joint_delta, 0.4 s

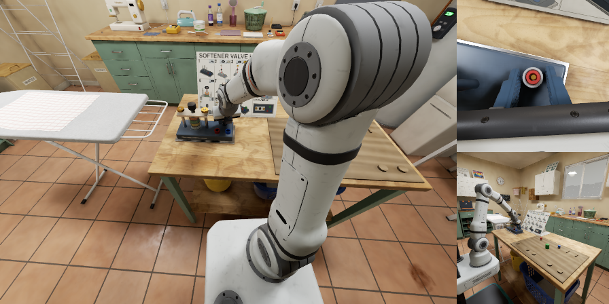R joints -17 9 119 -9 21 -167, 568 138 65, 50 9 -86, 18 -98 1, 32. Torso joints 321. Base. Camera 0 146 527, 63 -3 -77, -5 -100 0

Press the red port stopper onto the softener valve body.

R499482505504512497501 B500500500
